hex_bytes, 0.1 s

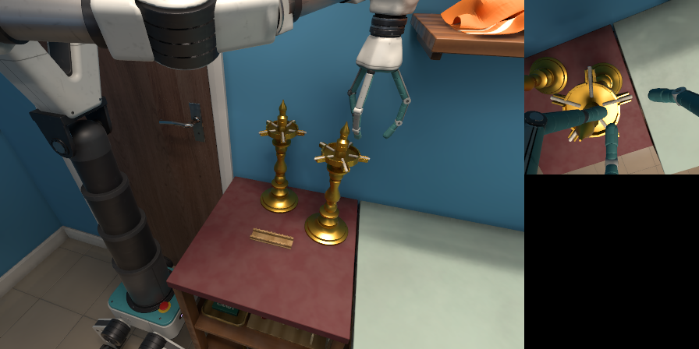R 226 299 561, -1 100 1, 37 1 -93, 42, tips 0 -13 200, 48 28 199, -12 7 200. Camera 638, 0 60 80, 100 1 0

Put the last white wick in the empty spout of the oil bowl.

8067F978D7FB7FE75BC33800800800800800800800800800
